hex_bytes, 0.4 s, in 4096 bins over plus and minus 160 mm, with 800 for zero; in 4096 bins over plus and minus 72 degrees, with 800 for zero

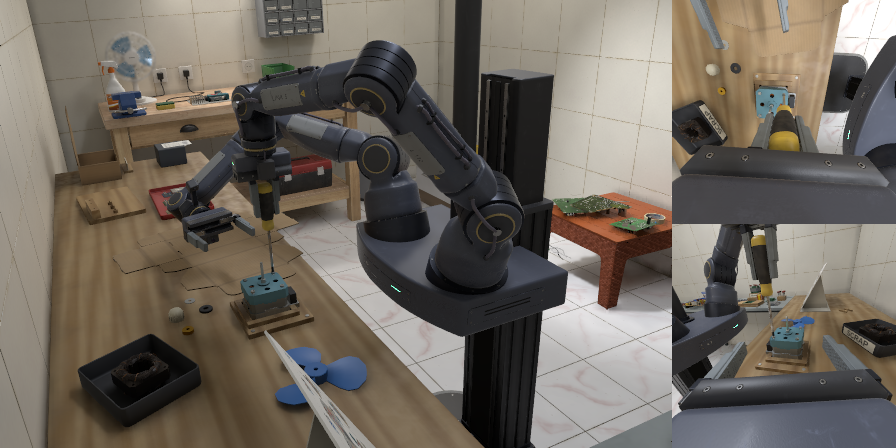R -273 509 1183, 62 7 -78, -78 0 -63, 110. L -166 413 1098, 0 100 0, 93 0 37, 29. Base. Camera 640, -2 38 92, 100 5 0

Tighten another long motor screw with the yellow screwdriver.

80080080080080080000080A7F98018017F9DB1FFF800800800
